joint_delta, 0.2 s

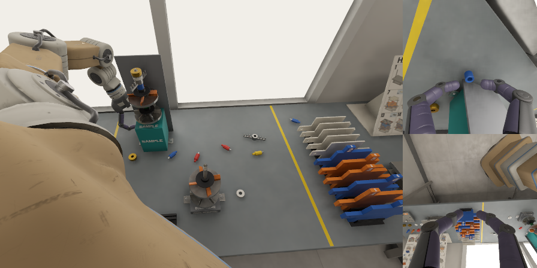R joints 127 58 -98 124 -84 23 24, 352 -297 312, 18 18 -97, -71 70 0, 24, tips 0 -21 146, 0 20 147. L joints 28 80 -53 51 -65 28 -120, 245 625 28, 17 -30 -94, 98 3 17, 36, tips 0 26 130, 0 -26 130. Torso joints 565. Base. Head 48 50. Camera 68 59 610, 43 48 -77, 74 -67 0

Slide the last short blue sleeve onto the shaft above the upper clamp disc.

R501500500500500501500500t500499500i500500500 L488483507487512494497501i500499500 B500500500
